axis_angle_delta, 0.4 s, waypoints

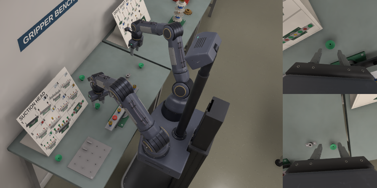R 482 -421 132, 0 -1 -100, -16 -99 1, 52. L 493 48 69, -1 1 -100, -51 -86 0, 52. Base. Camera -67 1016 1571, 19 -60 -77, -90 -43 12

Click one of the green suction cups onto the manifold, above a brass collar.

right position: 0.0 0.0 0.0
left position: 1.2 -0.9 -1.4; rotation: -0.57 -0.07 0.82 0.9
base: 0.0 0.0 0.0
